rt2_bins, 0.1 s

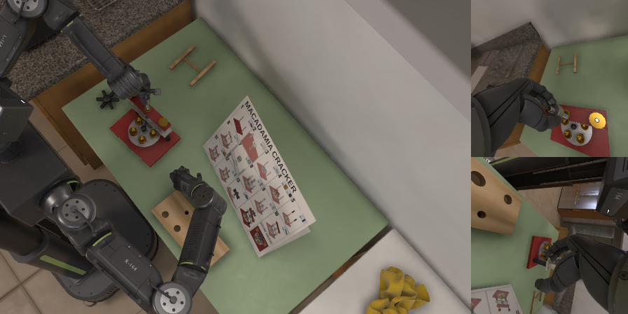R 380 -246 155, 58 41 -71, -66 74 -11, 44, tips 13 11 104, 20 67 106, 5 68 106, -8 34 55, -18 32 50. L 427 6 238, -12 -20 -97, -66 -71 23, 21, tips 14 -21 105, 21 -54 105, 5 -54 105, -9 -36 47, -18 -35 42. Base. Camera 155 -612 1550, 25 21 -94, 74 -67 4

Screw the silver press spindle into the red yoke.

0 128 128 128 128 128 128 115 128 128 128 128 128 128 128 128 128 128 128 128 128 128 128 128 128 125 134 123 136 236 128 128 128 128 128 128 128 128 128 128 128 128 128 128 128 128 128 128
